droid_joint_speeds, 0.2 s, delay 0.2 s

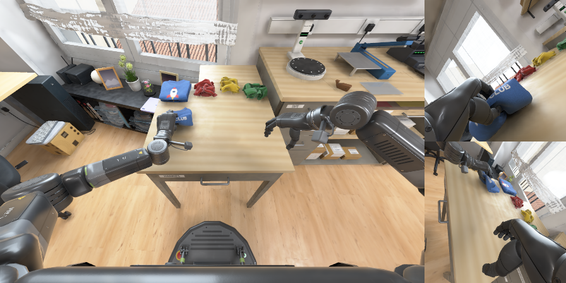R joints 46 65 -36 120 78 -69 -1, 431 -241 902, 0 0 -100, 71 71 0, 70, tips 15 4 125, 21 89 125, 4 89 125, -13 90 122, -27 92 108. L joints 49 43 -74 104 -32 -58 96, 598 175 828, 72 1 -69, -69 0 -72, 5, tips 15 -40 123, 21 -60 126, 4 -61 125, -13 -56 122, -28 -56 109. Torso joints 245. Base. Head 0 49. Camera 111 -1 1324, 59 0 -80, 0 -100 0

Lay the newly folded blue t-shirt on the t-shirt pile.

[0.00, 0.00, 0.00, 0.00, 0.00, 0.00, 0.00, 0.27, 0.000, 0.000, 0.000, 0.000, 0.000, 0.000, 0.000, 0.000, 0.000, 0.000, 0.000, 0.000, 0.000, 0.000, 0.000, -0.15, 0.08, 0.00, 0.18, -0.12, -0.11, 0.02, 1.00, 0.000, 0.000, 0.000, 0.000, 0.000, 0.000, 0.000, 0.000, 0.000, 0.000, 0.000, 0.000, 0.000, 0.000, 0.000, 0.000, 0.000, 0.000, 0.00, 0.00, 0.00]
